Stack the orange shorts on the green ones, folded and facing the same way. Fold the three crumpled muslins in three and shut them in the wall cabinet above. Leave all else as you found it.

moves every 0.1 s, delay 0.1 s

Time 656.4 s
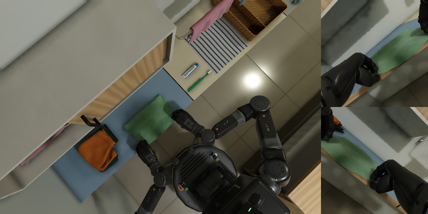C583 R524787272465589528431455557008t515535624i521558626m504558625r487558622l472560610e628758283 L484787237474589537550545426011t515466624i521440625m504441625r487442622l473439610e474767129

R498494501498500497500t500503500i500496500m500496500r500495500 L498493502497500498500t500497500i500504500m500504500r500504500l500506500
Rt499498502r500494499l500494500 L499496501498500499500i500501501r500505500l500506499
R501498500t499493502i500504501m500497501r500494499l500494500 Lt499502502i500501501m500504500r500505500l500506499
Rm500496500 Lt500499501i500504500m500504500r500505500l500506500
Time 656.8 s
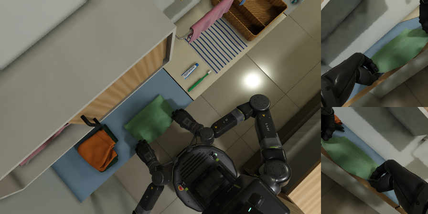C583 R524786273469592526429460558000t515539624i521554625m504554625r487552622l472554610e626756284 L483786238477591533551540424003t515461623i521443625m504444625r487446622l472445609e472764132

Rm500495500 Lt500497500m500504500r500505500
Rm500495500 Lt500496500i500504500m500504500
Rt501505499i500497499m500500499r500501500l501501500 L501499499t500495500i500505500m500505500
Rt502517495i499491497m500498498 Lt500494500m500505500
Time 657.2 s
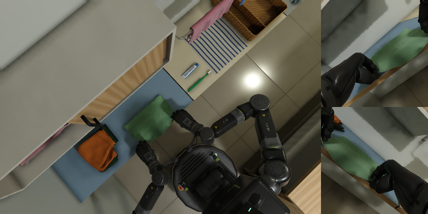C583 R524785273469591526429460558004t515534624i521558626m504548625r487547621l472549610e626756284 L483786238477591533551540424000t515461625i521446626m504449626r487453622l472451610e472764133

Rt503527489i499486494m500496497 Lt500493499i500507498
Rt503527487i499486494m500493497 Lt501486495i499508497m500504497
Lt503474489i498514494m501508495
Rt503525488i499486494m501493496r500499500l500499500 Lt505464483i498519492m501511494
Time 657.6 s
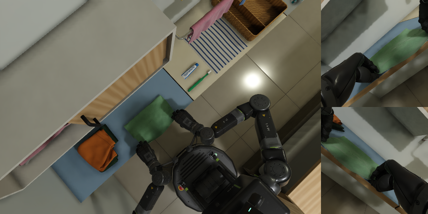C583 R524785273469591526429460558000t516542623i521554624m503549624r487548621l473550610e626756284 L483786238477591533551540424000t514461626i521448626m504450626r487453622l473451609e472765132

Ri498485494
Rm502493497 Lt506465483i499519491
Rt502524488i498484493 Lt506464483i500519491
Ri500483493m501492496
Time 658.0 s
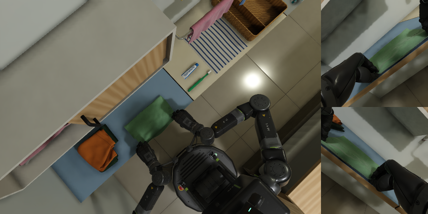C583 R524785273469591526429460558000t516544622i519555625m504549625r487547621l473549610e626756284 L483786238477591533551540424000t513459625i521449626m502451626r487453622l473451609e472765132

hold
hold
Rt503525488
hold
Rt503525487 Li499517492
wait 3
R501499499502500502500t502522488m501493496 L501499499502500502500t507469485i499515493m503510495r500499500l500499500
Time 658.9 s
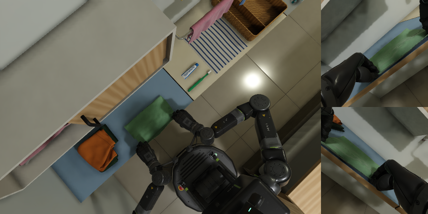C583 R524785273469591526429460558000t516544623i518555625m503548625r487547621l473549610e626756284 L483786238477591533551540424000t511458625i521451625m501450626r487453622l473451609e472765132

R502500499503500504500t501513494i502489496m501498498r500504501l499504500 L501499498504500503500t505479492i499509496m503506496r500498500l500498500
R503500499504500504500t499496500i503500499m501508500r500507500l500507500 L501500497505500503500t504498498i501495500m502496498r500491501l499493500
R503500499504500505500t499494502i502501500r500507500l500506500 L501500498505500503500t504500500i501498500m501499499r500495500l499495500
R502501498504500505500t498487502i501507500m500513501r501507500l500510500 L501501498505500504500t504506500i501493500m501494499r500493500l501494500
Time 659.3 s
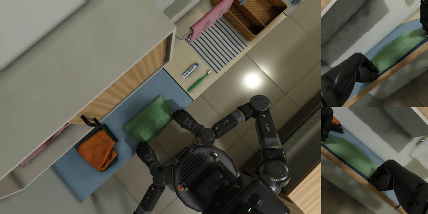C583 R524786273465589529431455557000t517543623i520555625m504550624r487551622l472553610e628757284 L483786238474589537550545426000t512458625i520449625m503447626r487450622l472449609e473766131

R502502498504500505500t498491502i501504500m500506501r500506500l500505500e504504498 L501501499506500504500t503505500i500497500m501497500r500498499l500496500
R502502498504500505500t499491500i501507500m500507500r500509500l501506499 L501503499506500504500t502509499i500491499m501493500r500493500l499492500
R502502499504500505500t500499500i500502500m500501500r500505500l500504500 L501503499506500504500t500503500i500498500m500498500r500497500l500497500
R502504499504500505500t500495499i500506500m500506500r500508500l500508500 L501505499505500504500t500509500i500494500m500494500r500493500l500493500
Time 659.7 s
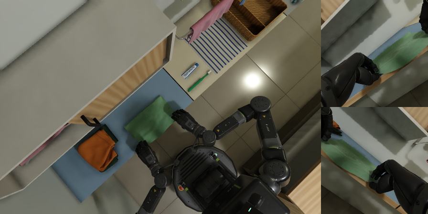C583 R524786273459584534435446554014t515532625i521561625m504561625r487560621l473561609e630759283 L483786237469584545547554430006t515463624i521442625m504442625r487443621l472441609e475768127

R502504499504500505500t500499500i500502500m500502500r500503500l499504500 L500506499505500503500t500509500i500497500m500496500
R502504498504500505500t500494500i500506500m500506500r500506500l500507500 L500508499505500503500t501516500i500492500m500491500r500491500l500492500
R501504499504500505500t500498500i500502500m500502500r500502500l500503500 L500506499505500504500t500505501i500497500m500497500r500497500l500497500
R502505498503500504500t500495500i500504500m500504500r500504500l500505500 L501505499504500503500t500504501i500494500m500494500r500494500l500494500
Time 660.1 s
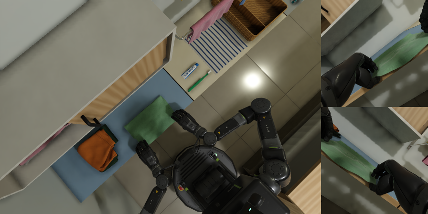C583 R525788272453579539439439550023t515528624i521566625m504566625r487567621l472568609e632762281 L483788237465579551544561435022t516473623i521436625m504436625r487435621l472433609e477771124

R502506498503500503500t500498500i500502500m500502500r500502500l500501500 L502505499503500502500m500496500l500495500
R501506499502500503500t501497500i500503500m500503500r500503500l500503500 L502505499503500502500i500496500m500496500r500496500
R501505499502500503500i500501500m500501500r500501500l500501500 L502505498503500502500i500499500m500499500r500499500
R501503498502500502500t500499500 L502503497503500502500
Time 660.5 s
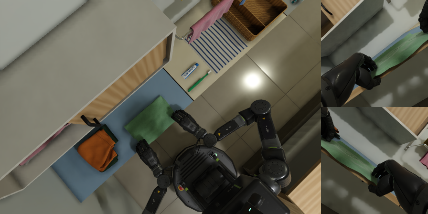C583 R525791272449575542442434548031t515524624i521570625m504570625r487570621l472572609e633765279 L483791237462575555542566438032t515477624i521430625m504430625r487429622l472427609e479773123

R501501498502500502500 L503501497503500502500
R501499499
L502499499
hold
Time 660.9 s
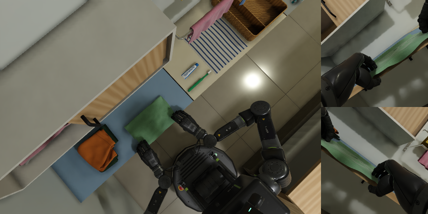C583 R525792272447572544444431546032t515523624i521570625m504571625r487571621l472573609e634767278 L484792236460572557540570441033t515477624i521430625m504429625r487429622l472427609e481774121

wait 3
Rt500502500i500498500m500498500r500498500l500498500 L501498499t500498500i500501500m500502500r500502500l500502500
R501498499t500505499m500499500r500494500l500494500 Lt500495499m500501500r500505500l500505500
R500496500t501514497i499493499m500496499 L501497499499500499500t501486497i500506499m500503499r500505500l500505500
R499495501498500498500t500504500i500496500m500495500r500497500 L500496500498500498500t500496500i500504500m500505500
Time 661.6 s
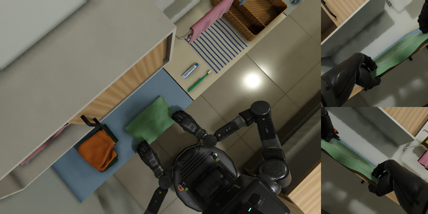C583 R525791272447572544444431546027t515527624i521568625m504569625r487567621l472569609e634766278 L484791236461572557540569440028t515473624i521431625m504430625r487433622l472430609e481774121

R498495502496500496500t500501501i500496500r500498500l500498500 L499495501496500497500t499499501r500503500l500503500e492492506
R498495501495500494500t500499502i500497501m500496501r500496500l500496500 L498495502494500496500t499501502i500503501m500504501r500504500l500505500
R498495501494500492500t500502500i500496500m500496500e492488508 L498494502491500495500t499498500i500504500m500505500
R498493501493500491500t501510498i500495499m500496499r500494500l500494500 L499494502490500493500t500496500i500505500m500505500r500504500l500504500
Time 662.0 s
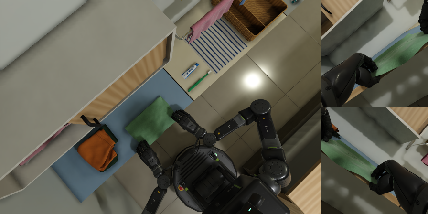C583 R525790272452578540440438550017t515531624i521563626m504564626r487563621l472565609e633765279 L484790237464578552544563436019t515469625i521436626m504436626r487437622l472435609e478772123

R498493501492500491500t502521492i499489496m500493497r500494500l500494500 L500493502490500493500t501494498i500503499m500502499r500505500l500504500
R499493501493500491500t503526489i499487495m500493497 L500493502491500494500t502484495i500508498m500504498l500504500
R499493501493500492500t502517493i500491497 L499492501491500494500t502476491i499512496m500506497r500503500l500503500
R499492501494500493500t501509496i500495498m500499500r500499500 L499492501492500495500t501486495i500506498m500504499
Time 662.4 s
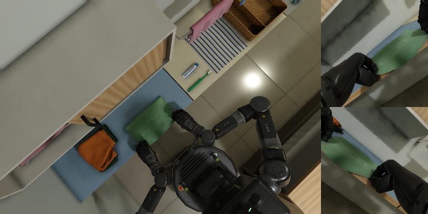C583 R524788273463588531432452556000t516544620i520556623m504556623r487557621l472558609e629759283 L484788237473588540549548428004t516461623i521443624m504441624r487442622l472440609e475768128

R499493501496500495500t501506498r500498500l500499500 L498492502495500497500t500495498i500501500m500500501r500502500l500502500
R499493501498500497500t501508497i499492497m500498500l500498500 L499493503497500498500t500499500i500501500
Rt501501500i500495499m500500501 L500495501t500498500
Rt501502500r500499500 Lt500496499i500503499m500501499r500501500l500501500
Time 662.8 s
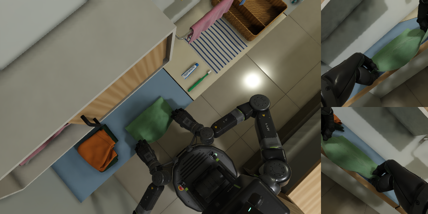C583 R524785273469591526430460558000t515546620i521557624m504556623r487555621l472557609e626756284 L483786238477591533551541424000t516457622i521443624m504442624r487444622l473442609e473765132

Ri500494499m500499500r500499500l501499500 Lt501495499i500504499r500501500l500501500
Lt501494498i500505499m500502500r500501500
Rt501504499i499494498m500498500r500499500l500498500
R500499500i499494498r500498500 Lm500502500r500501500l500501500
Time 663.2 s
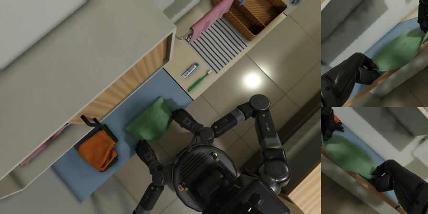C583 R524785273469591526430460558000t515545621i521556625m504556624r487554621l473556609e626756284 L483785238477591533551541424000t516456622i521443625m504443624r487445622l473443609e472765132

Lt501493498i499506498r500502500l500502500
Ri499493498m500498500l500499500
Rt502505498m500498499 Lm500502500
Rr500499500 Lt501493497
Rt502506498m501498499l500499500 Li500507498r500501500l500501500
Lt501492497
hold
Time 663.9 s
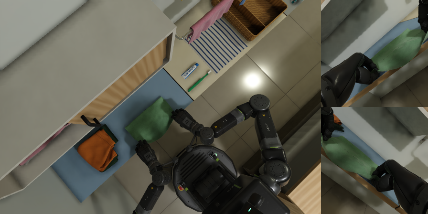C583 R523785273469591526430460558000t514545621i521556625m504555624r487551621l472554609e626756284 L483786238477591533551541424000t516456622i521443625m504445625r487447622l473445609e473765132

Lm501502499
Rm500497499 Li499507498
hold
Ri500493497 Lm500502499
Lr500501500l500501500
Li500508497
hold
hold
Li499507497
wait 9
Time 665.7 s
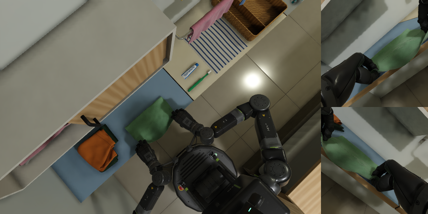C583 R524785273469591526430460558000t515545621i521555625m504555625r487551621l472553609e626756284 L483786238477591533551541424000t516456622i521443625m504445624r487449622l473447609e472765132

hold
hold
hold
hold
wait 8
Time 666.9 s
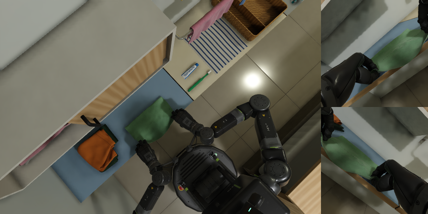C583 R523785273469591526430460558000t515545622i521555625m504555625r487551621l472553609e626756284 L483786238477591533551541424000t516456622i521443625m504445624r487449622l473447609e473765132

hold
hold
hold
hold
hold
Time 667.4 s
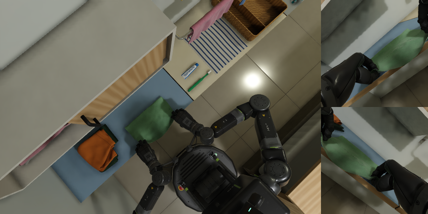C583 R523785273469591526430460558000t514545622i521555625m504555625r487551621l472553609e626756284 L483786238477591533551541424000t516456622i521443625m504445624r487449622l473447609e473765132

hold
hold
hold
hold
hold
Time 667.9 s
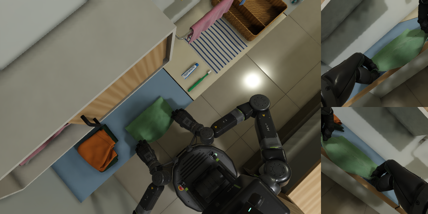C583 R523785273469591526430460558000t514545622i521555625m504555625r487551621l472553609e626756284 L483786238477591533551541424000t516456622i521443625m504445624r487449622l473447609e473765132

hold
hold
hold
hold
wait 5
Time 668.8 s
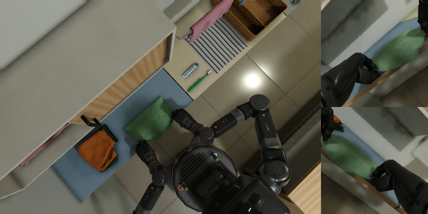C583 R524785273469591526430460558000t514545622i521555625m504555625r487551621l472553609e626756284 L483786238477591533551541424000t516456622i521443625m504445624r487449622l473447609e473765132

hold
hold
hold
hold
hold
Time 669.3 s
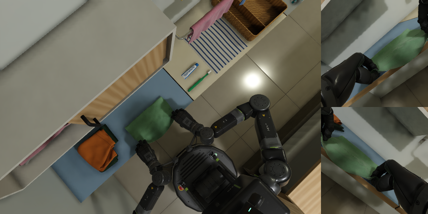C583 R523785273469591526430460558000t514545622i521555625m504555625r487551621l472553609e626756284 L483786238477591533551541424000t516456622i521443625m504445624r487449622l473447609e473765132

hold
hold
hold
hold
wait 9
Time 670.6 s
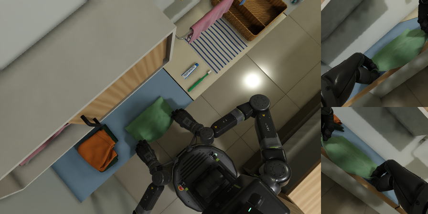C583 R523785273469591526430460558000t514545622i521555625m504555625r487551621l472553609e626756284 L483786238477591533551541424000t516456622i521443625m504445624r487449622l473447609e473765132

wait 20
R503495497499500499500 L503495496499500499500
R506491495 L505491493
R508489494499500499500 L506489492499500499500
R508490494499500498500e500492503 L507490492498500499500
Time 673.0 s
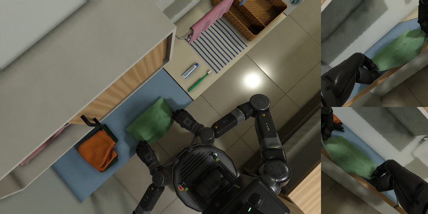C583 R525784272470592525429461559000t514545622i521555625m504554625r487551621l472553609e626755285 L484784237477592533552540424000t516456622i521443625m504445624r487449622l473447609e472764132

R507490494499500498500e499492504 L507491492497500499500
R506491494498500498500 L507491492497500498500
R506491494497500497500 L506491492497500497500
R506490494497500496500 L506489492496500497500
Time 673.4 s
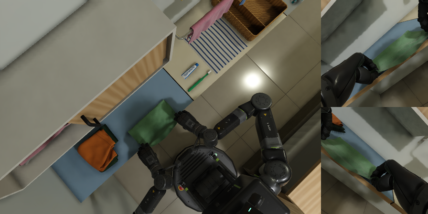C583 R527780270472593523428464559000t514545622i521555625m504554625r487551621l472553609e626753286 L487781233479593529552536423000t516456622i521443625m504445624r487449622l473447609e471763133

R506490494497500495500 L507490492495500497500
R506491494496500495500 L508491492495500497500
R506491494496500496500 L508491492496500497500
R506492494497500496500 L507492492496500497500
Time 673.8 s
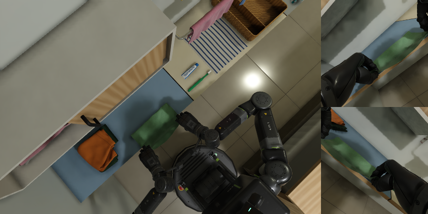C583 R530777267477596519426471561000t514545622i521555625m504555625r487551621l472553609e624750287 L489777230483596524554530421000t516456622i521443625m504445624r487449622l473447609e470761135

R504494496 L505494495
R502497498
hold
hold
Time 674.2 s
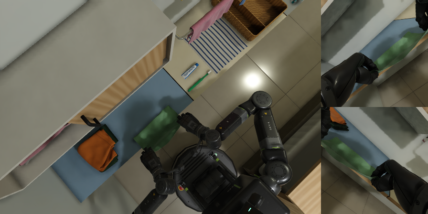C583 R532775265482597515425476562000t514545622i521555625m504555625r487551621l472553609e623749288 L492775228486597520554524420000t516456622i521443625m504445624r487449622l473447609e469760136

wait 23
Ri499494498
hold
hold
hold
R500496500497500497500 L499496500496500498500e496493506
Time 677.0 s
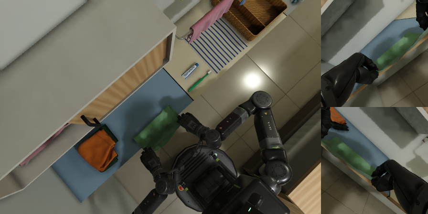C583 R532775266482597515425476562000t514545622i521555625m504555625r487551621l472553609e623749288 L492775228486597520554524420000t516456622i521443625m504445624r487449622l473447609e469760136

R500493501494500493500 L498493500492500495500
R499491503493500492500t503508498i499493498 L498491501491500494500t501490496i500509497m500503499
R499492503494500492500t502506498i500494498 L497492503492500494500t501491497i500508497m500502499
R497493506494500492500t503508497i500493497r500499500 L494493506492500495500
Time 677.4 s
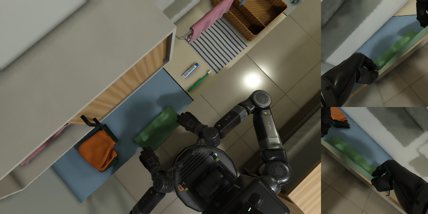C583 R532773266489599509424486563000t514545622i521555625m504555625r487551621l472553609e621746288 L491773228492599511556514418000t516456622i521443625m504445624r487449622l473447609e468757140

R494494508494500493500t503507498m500496499l500499500 L492494508492500495500t501490496
R492496510495500493500t503510496i499491497m500495498 L490495509493500495500t501487494i499510496m500504498
R492497510495500493500t503512494i498489496e490491501 L490496510493500496500t501484493i499512496
R492498509495500494500t503515493i498487495m501494497r500499500 L491498510494500496500t502482491i498514495m500505498
